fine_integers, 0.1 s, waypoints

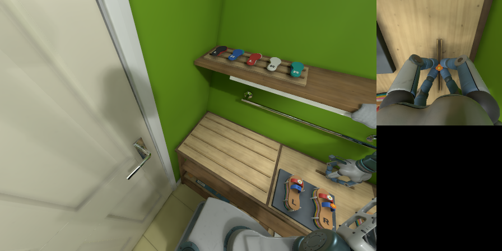R 629 -329 790, 9 0 -100, 69 -72 6, 14, tips 0 -17 156, 17 0 157, 0 17 157, -17 0 158. Base. Camera 4 205 1497, 53 35 -77, 55 -83 0
62867,-32890,79014,28779,11694,1222,1423,0,-1656,15638,1675,0,15714,0,1668,15745,-1651,0,15779,0,0,0

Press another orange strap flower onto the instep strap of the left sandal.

59469,-29923,82804,28781,11576,1204,23,0,-1066,15345,489,0,15150,0,388,15099,-340,0,15122,12,0,-5
